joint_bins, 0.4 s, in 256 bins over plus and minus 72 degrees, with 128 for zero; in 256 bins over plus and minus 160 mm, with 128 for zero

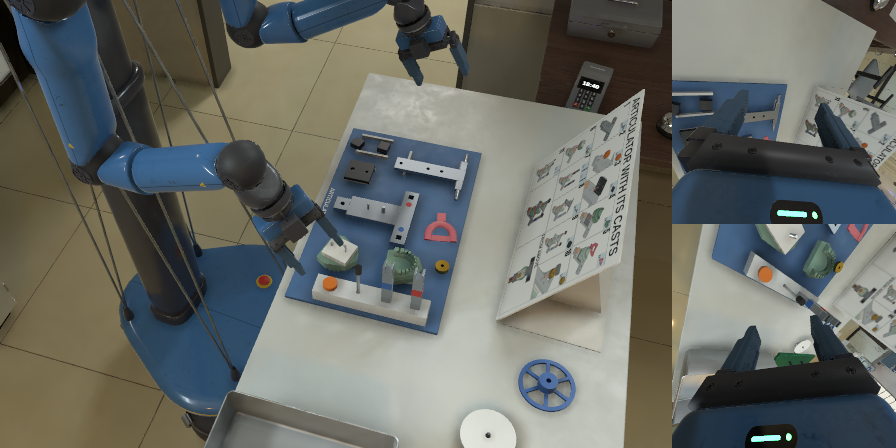R joints 2 -12 129 6 -88 40, 445 -201 187, 47 10 -88, 56 74 38, 71. L joints 14 -1 118 0 -90 -97, 500 320 189, 45 11 -89, 88 9 46, 94. Torso joints 834. Base. Camera 769 -831 1157, -26 56 -78, 92 39 -2

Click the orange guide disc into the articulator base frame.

129 134 122 136 119 191 159 126 132 123 127 140 163 255 128 128 128 128
